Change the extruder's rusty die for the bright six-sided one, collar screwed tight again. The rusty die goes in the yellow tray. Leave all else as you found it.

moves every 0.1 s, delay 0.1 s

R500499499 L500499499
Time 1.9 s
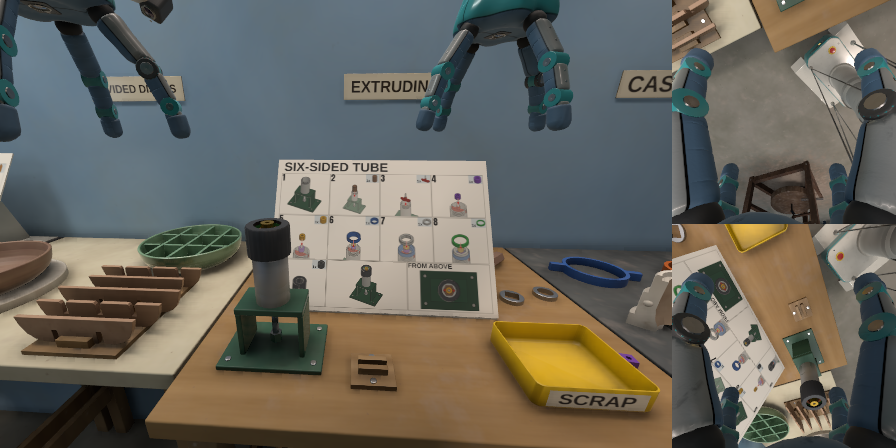C519 R541502326500600501405500469126t500427623i572500623m500572623r428500623e609450301 L452504305500600500595500531126t500573623i573500623m500427623r427500623e397462260 E482518

E490504
E465515
E435528
E415536
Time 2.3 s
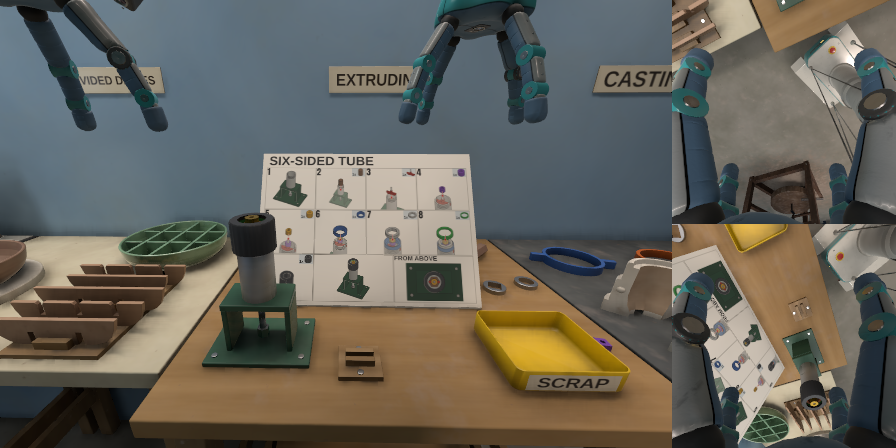C521 R533501329500600501408500462126t500427623i572500623m500572623r428500623e603449308 L446503301500600500592500538126t500573623i573500623m500427623r427500623e394462252 E477520

E415536
E438526
hold
hold
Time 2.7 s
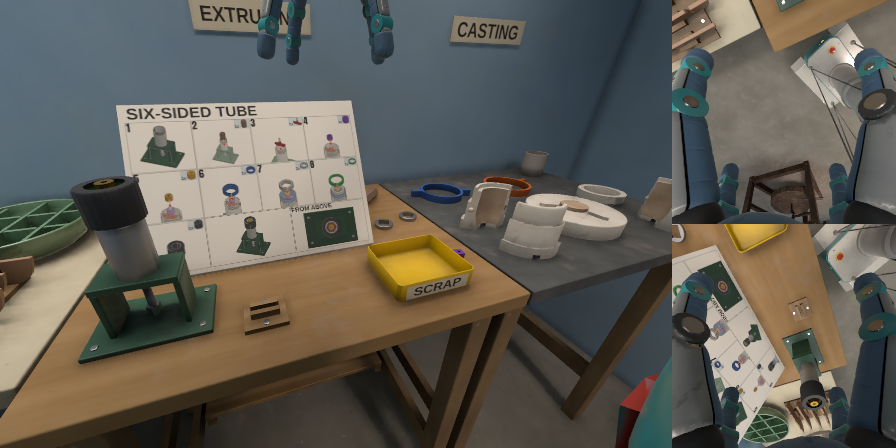C528 R498498333500600501425500434126t500427623i572500623m500572623r428500623e571445336 L425500279500600500575500566126t500573623i573500623m500427623r427500623e392458215 E459528

hold
hold
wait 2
R504497512502497501500
R507496526503494501500
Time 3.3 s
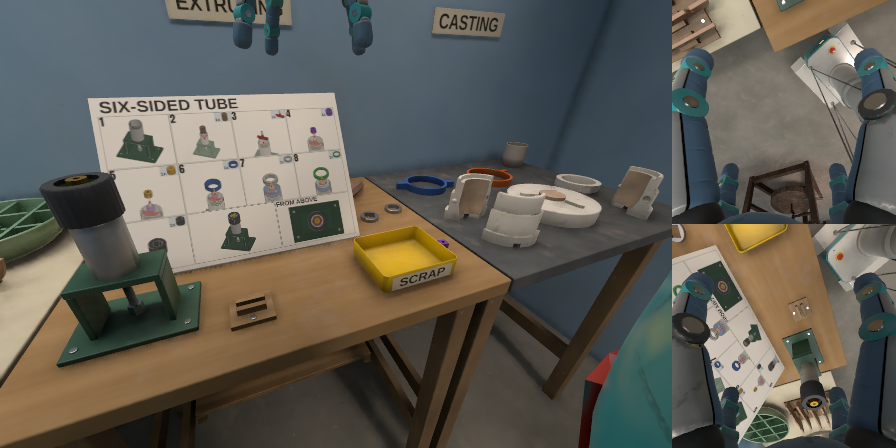C529 R495497333500600501427500432126t500427623i572500623m500572623r428500623e567445338 L423500277500600500573500568126t500573623i573500623m500427623r427500623e392458212 E457529

R510496538504491502500
R512496545506489502500
R512495548507488501500
R512495548507488501500 L501498499
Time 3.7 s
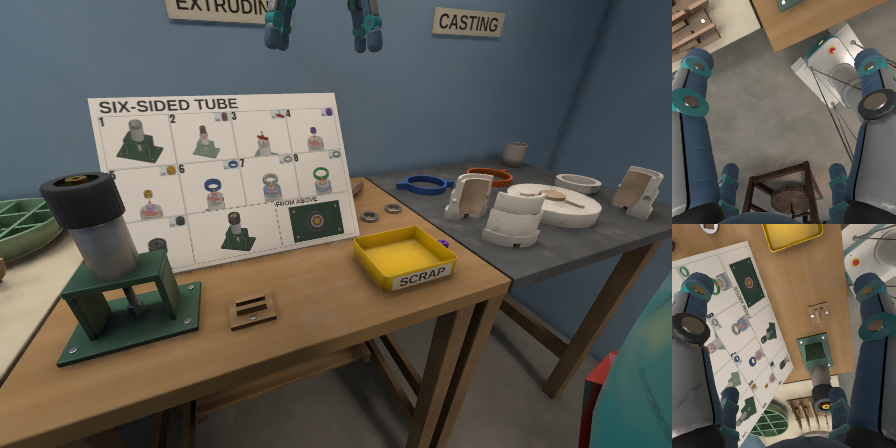C529 R498496348497600507436503424126t500427623i572500623m500572623r428500623e572447338 L423500277500600500573500568126t500573623i573500623m500427623r427500623e392458212 E457529

R512495548506488501500
R513495549507489501500
R512495549507489501500
R512495548507488501500
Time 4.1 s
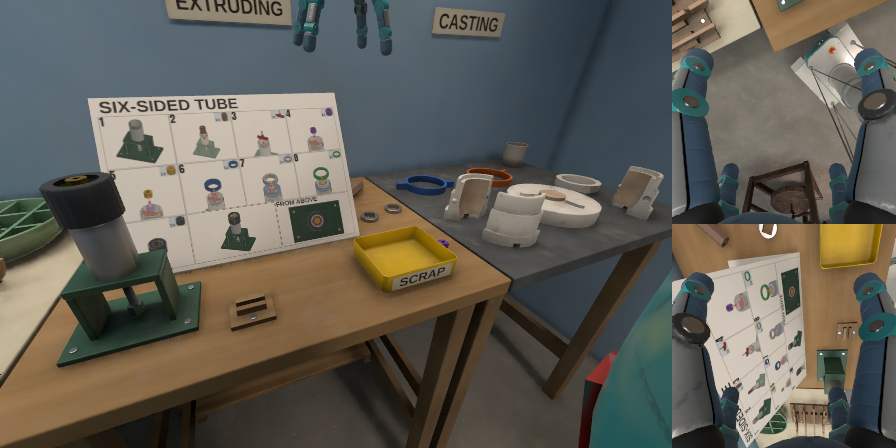C529 R503495367495599514448509415126t500427623i572500623m500572623r428500623e575449338 L423499277500600500573500568126t500573623i573500623m500427623r427500623e392458212 E457529

R511495548507488500500e497501501
R512495548508488500500
R512494548508488500500
R513495549508489499500
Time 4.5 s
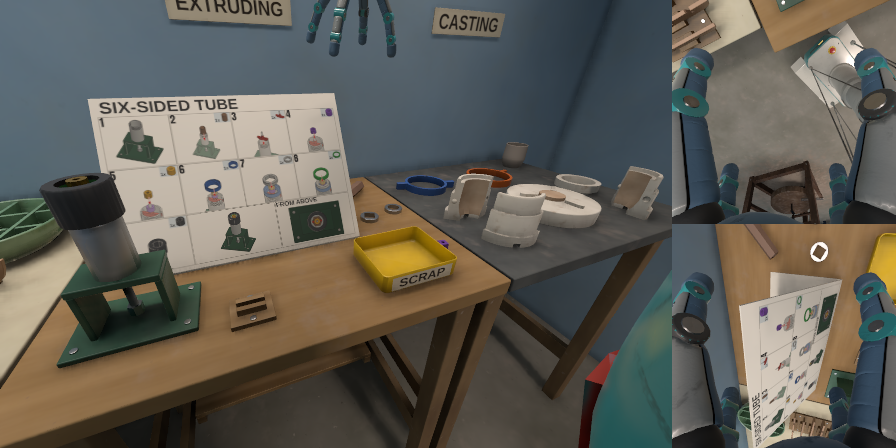C529 R508493391490597523465519408126t500427623i572500623m500572623r428500623e574451339 L423500277500600500573500568126t500573623i573500623m500427623r427500623e392458212 E457529

R512495548508489499500
R511495545507490499500
R509495537506492499500
R507496527505494499500
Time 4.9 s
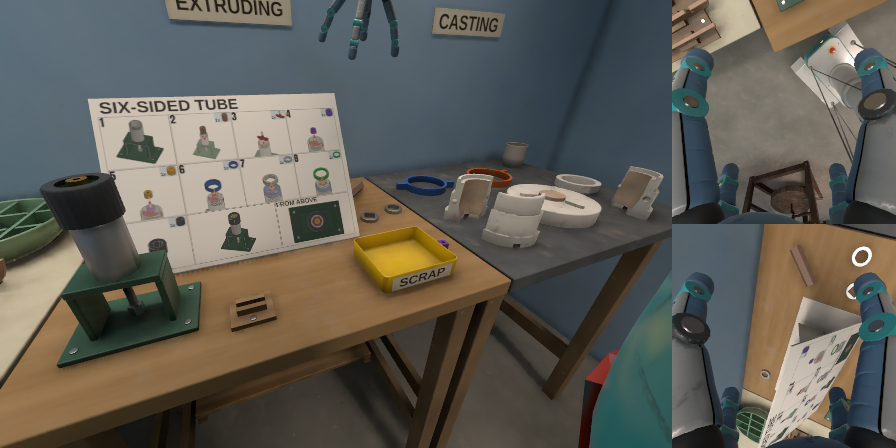C529 R513492412487594531481528406126t500427623i572500623m500572623r428500623e567454341 L423500277500600500573500568126t500573623i573500623m500427623r427500623e392458212 E457529

R504497515503496499500
hold
R501498499501500500500
hold
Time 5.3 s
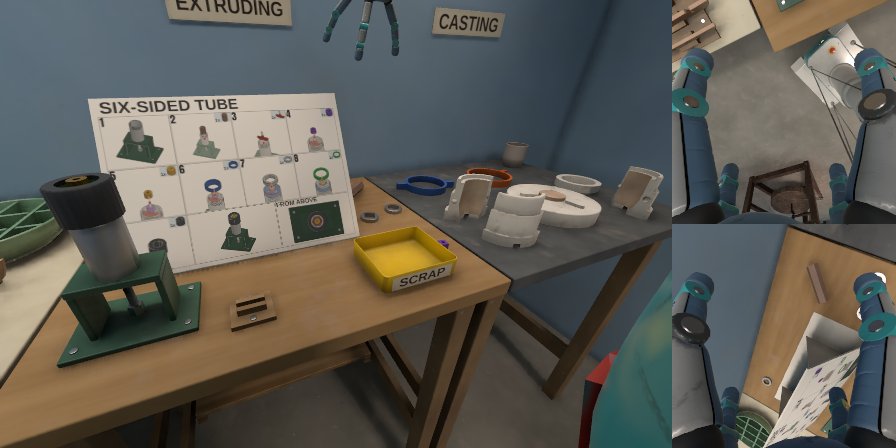C529 R515491420486593534487532406126t500427623i572500623m500572623r428500623e562455342 L423500277500600500573500568126t500573623i573500623m500427623r427500623e392458212 E457529

hold
hold
hold
R501497499
R502497498
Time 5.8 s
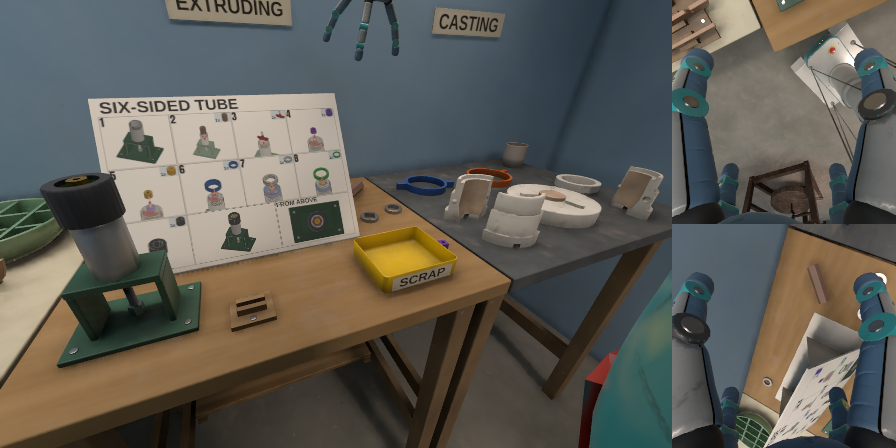C529 R515491420487593535487533407126t500427623i572500623m500572623r428500623e562455342 L423500277500600500573500568126t500573623i573500623m500427623r427500623e392458212 E457529

hold
R501498499
hold
hold
R496498485499500500500t500508500i492500500m500492500r508500500 L501500498500513500500t500492500i491500500m500509500r509500500
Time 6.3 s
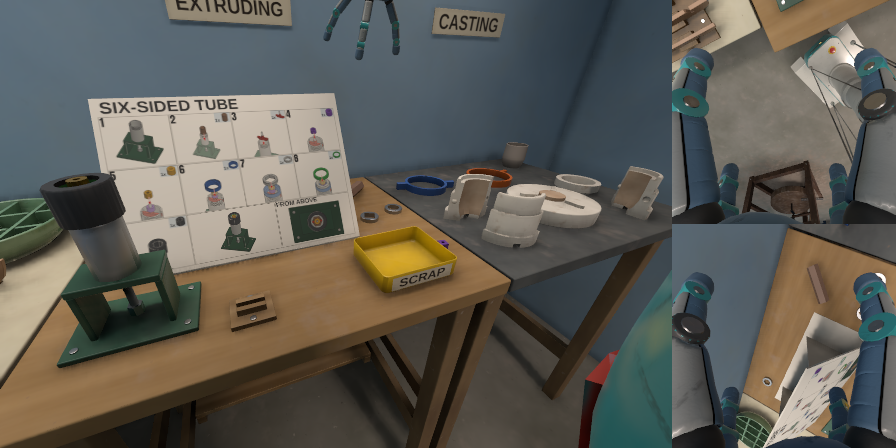C529 R515491420487593535487533407126t500427623i572500623m500572623r428500623e563455342 L423500277500600500573500568126t500573623i573500623m500427623r427500623e392458212 E457529

R492497470497499499500t500512500i488500500m500488500r512500500 L501501497500528500500t500488500i488500500m500512500r512500500
R489497457496499498500t500511500i489500500m500489500r511500500 L502503494500540500500t500489500i489500500m500511500r511500500
R487497450496499498500t500509499i490500499m500490499r510500499 L503505492500547500500t500491499i490500499m500510499r510500499
R486498447495499498500t500506500i490500500m500490500r510500500 L503507491500551500500t500494500i489500500m500511500r511500500
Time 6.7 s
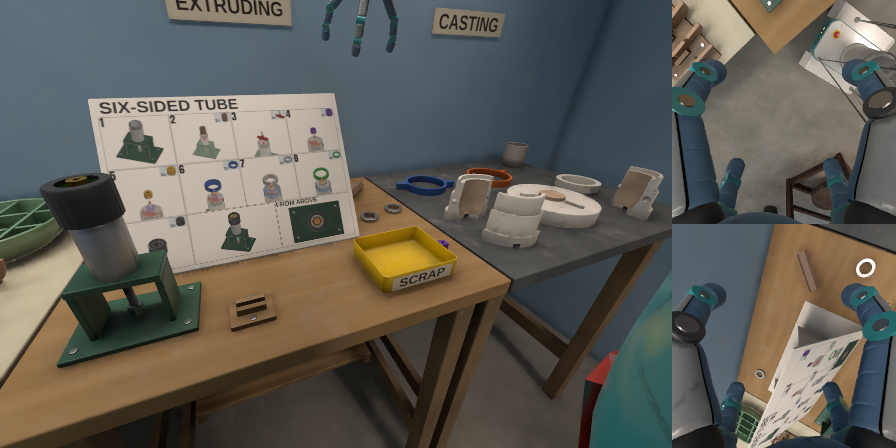C529 R512490409488594531488530405110t500438624i562500624m500562624r438500624e569453341 L424501276500600500593500538110t500562623i562500623m500438623r438500623e391460212 E457529

R486500447495499498500t500505500i489500500m500489500r511500500 L503508491500551500500t500495500i489500500m500511500r511500500
R485501447495499498500t500505500i488500500m500488500r512500500e506492496 L503508491500551500500t500495500i489500500m500511500r511500500
R485501447495498498500t500506500i489500500m500489500r511500500 L503507490500551500500t500494500i495500500m500505500r505500500
R486502447494498498500t500508500i489500500m500489500r511500500 L503508490500551500500t500492500i495500500m500505500r505500500
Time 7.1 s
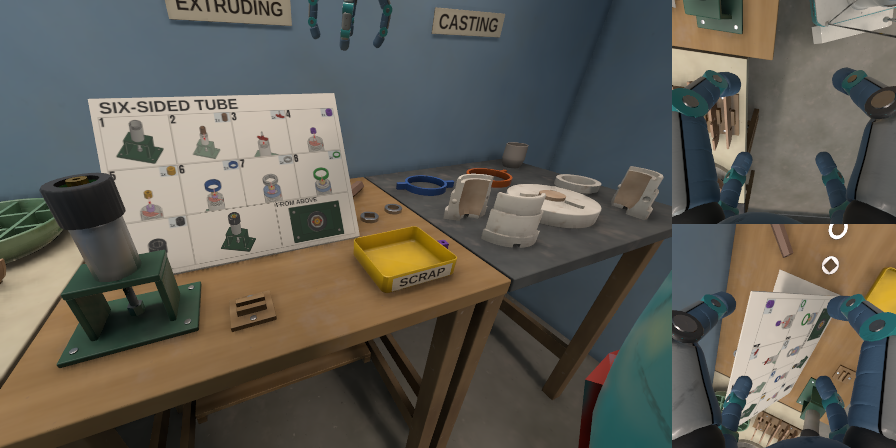C529 R505491386490596525490525404091t500445623i550500623m500550623r450500623e574450339 L425504272500600500593500464091t500555623i550500623m500450623r450500623e390464210 E457529

R486503448494499498500t500508500i495500500m500495500r505500500 L503508490500551500500i499500500m500501500r501500500
R485504448495499498500t500509500i495500500m500495500r505500500 L503508491500552500500t500493500i484500498m500516498r516500498
R486504448495499498500t500508500 L502507491500552500500t500501500i498500500m500502500r502500500
R486505448495499498500t500502500i492500499m500492499r508500499 L502507491500551500500t500496500i494500500m500506500r506500500
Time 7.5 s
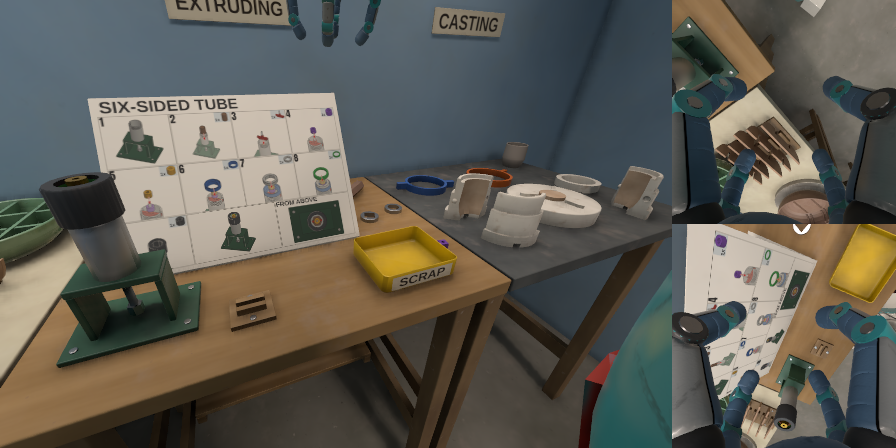C529 R500492366492598519492518402074t500453623i541500623m500541623r459500623e574448338 L426508269500600500551500414080t500548623i546500623m500454623r454500623e388469208 E457529

R486506448495499498500t500515497i475500493m500475493r525500493 L503506492500549500500t500499500i506500501m500494501r494500501
R486508449495499498500t500505499i494500499m500494499r506500499e482496501 L502504495499540500500
R486509449495498498500t500501500i506500501m500506501r494500501e480494500 L501503497499529500500i504500500
R486509449495498498500 L501501499500516500500
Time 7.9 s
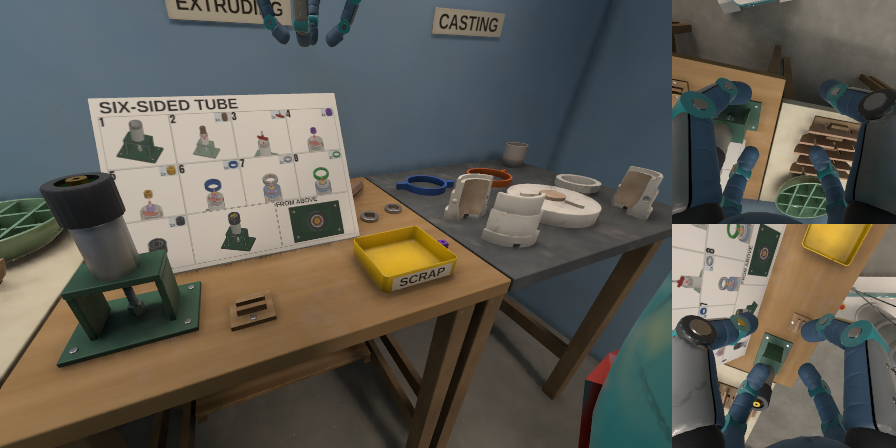C529 R493496341495599511495511401045t500466622i525500620m500525620r475500620e568447339 L426511265500600500474500403074t500545623i543500623m500457623r457500623e387472206 E457529

R486509449495499498500t500497501 L501499499500506500500
R486510450495499498500
R487511452495499498500
R489510460496499499500
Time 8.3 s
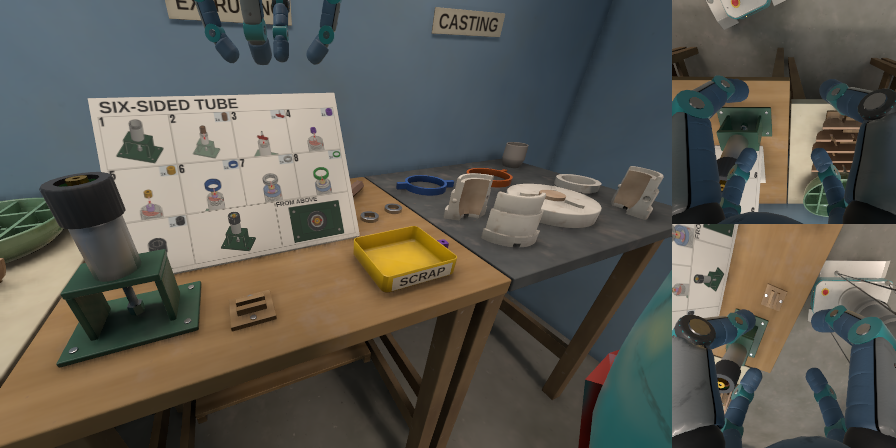C529 R487500322498600505497505400062t500462623i537500623m500537623r463500623e556445339 L426512265500600500460500408076t500545623i544500623m500455624r455500624e387473206 E457529

R492507471497499499500
R497503484
hold
hold
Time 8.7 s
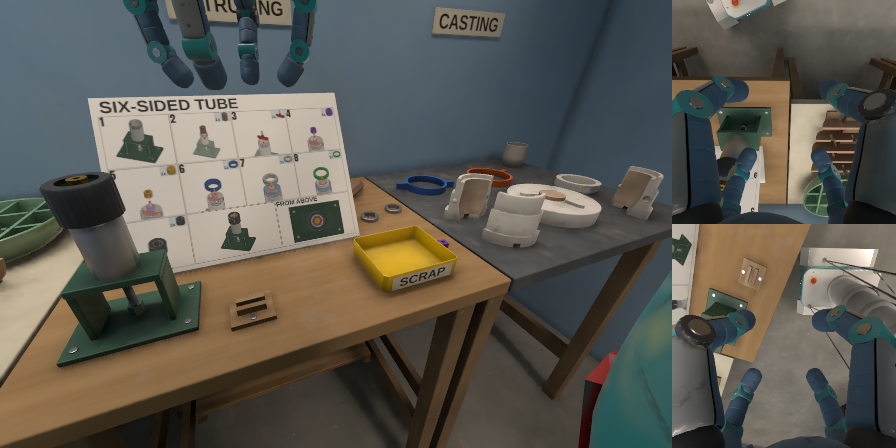C529 R483504307500600500498500400063t500462623i538500623m500538623r462500623e548446338 L426512265500600500460500408076t500545623i544500623m500455624r455500624e387472206 E457529

hold
hold
hold
R500499500 L501498499
hold
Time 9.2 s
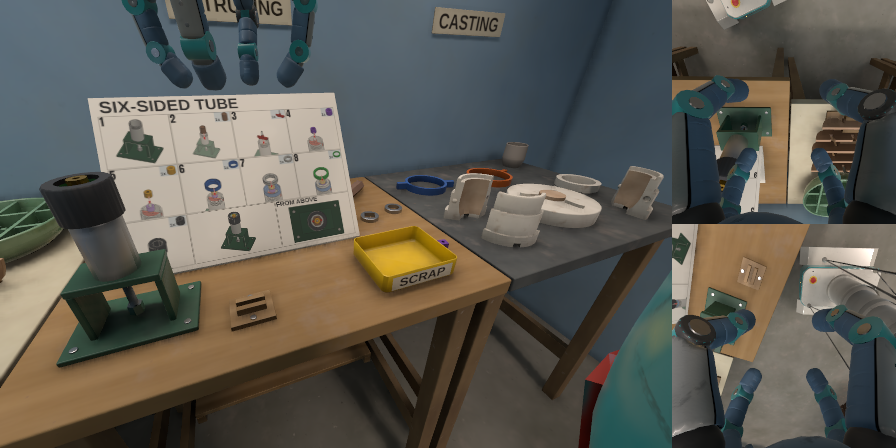C529 R482504306500600500498500400063t500462623i538500623m500538623r462500623e548446338 L426512265500600500460500408076t500545623i544500623m500455624r455500624e387472206 E457529

L501498499
L501498499
hold
B500500499
B500500493
B500500481
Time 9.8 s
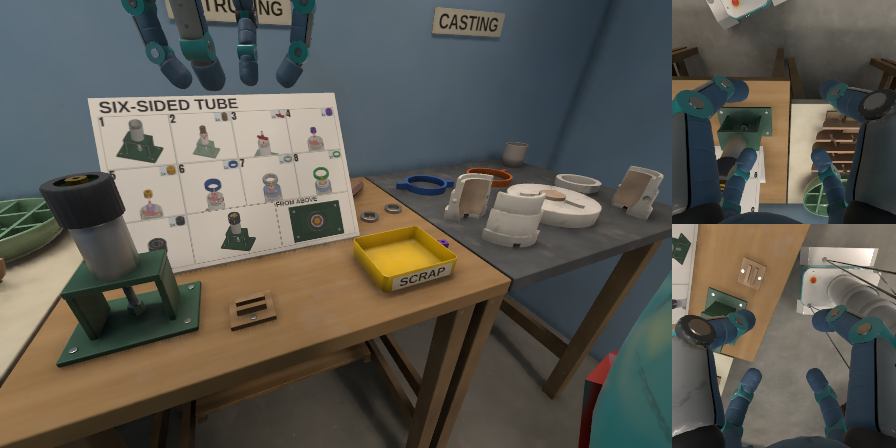C529 R482504306500600500498500400063t500462623i538500623m500538623r462500623e548446338 L427511265500600500460500408076t500545623i544500623m500455624r455500624e387472206 E457529

B501500467
R502498500 B501499455
L501499501 B500497445
B501496436
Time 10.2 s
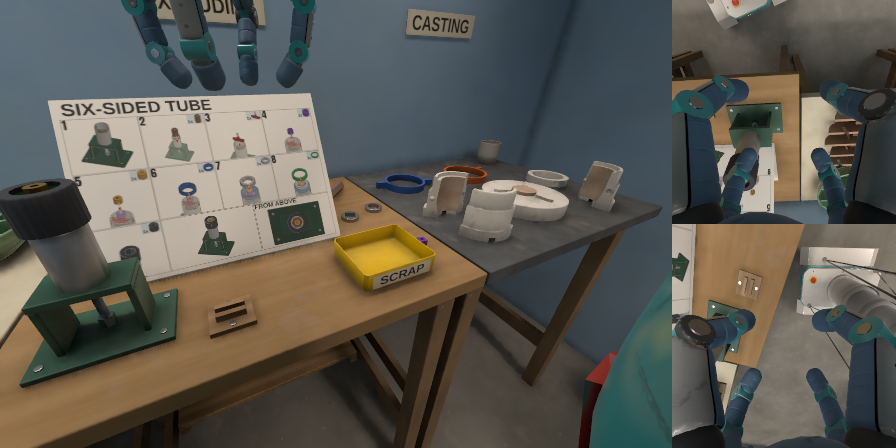C529 R482504306500600500498500400063t500462623i538500623m500538623r462500623e547446339 L427511265500600500460500408076t500545623i544500623m500455624r455500624e386472206 E457529

R501499500 B501494430
R501499500500501500500 L501499501 B501492428
B501489428
R501499500 B501486431
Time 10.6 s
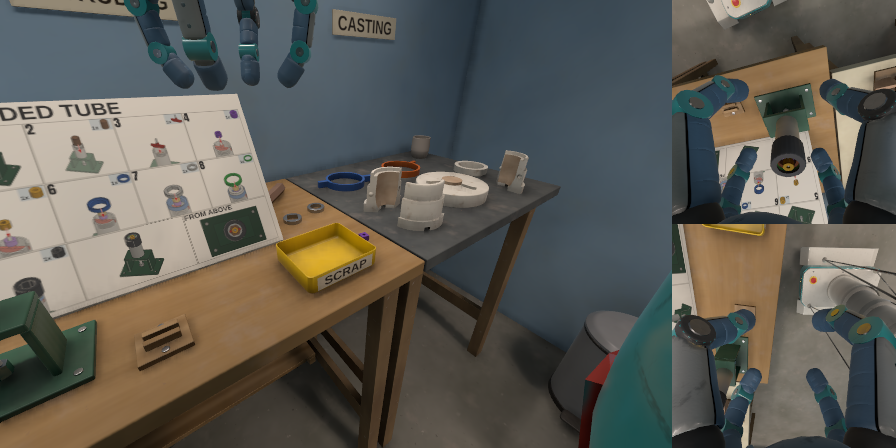C529 R483504307500600500498500400063t500462623i538500623m500538623r462500623e551446337 L427511265500600500460500408076t500545623i544500623m500455624r455500624e386472210 E457529

B501484438
B500481444
B500479452
B500477459
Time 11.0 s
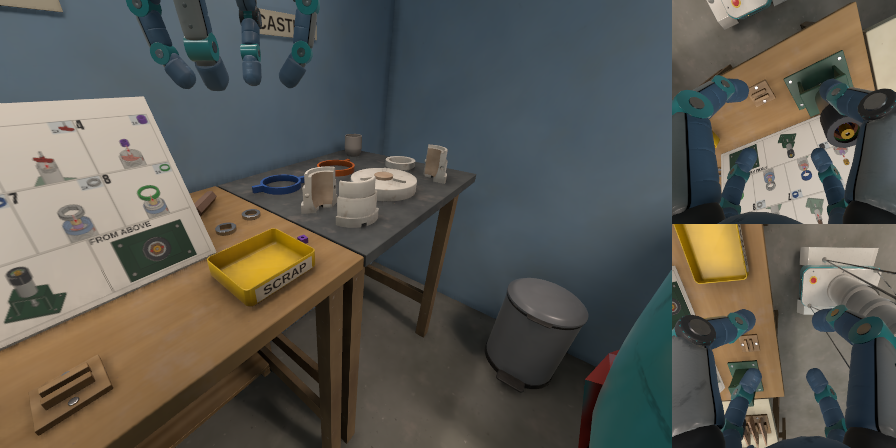C529 R483504307500600500497500400063t500462623i538500623m500538623r462500623e548446338 L427511265500600500460500408076t500545623i544500623m500455624r455500624e387472207 E457529

B500475468
R499499500 L500499499 B500474480
R500498498 B503473490
B511473506
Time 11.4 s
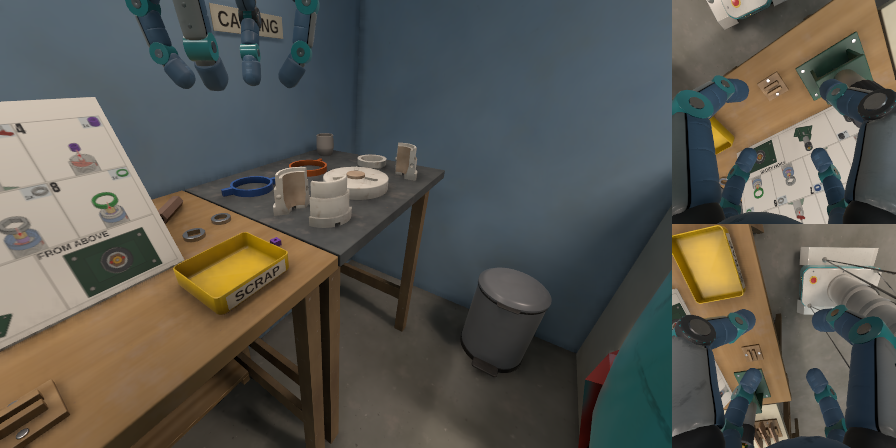C529 R483504307500600500497500400063t500462623i538500623m500538623r462500623e548446338 L427512265500600499460500408076t500545623i544500623m500455624r455500624e387472206 E457529

R500499500500499501500 L501499500 B521472534
L497500502 B530474566
R495500500 L495501499 B537475585
L498499498 B540478593
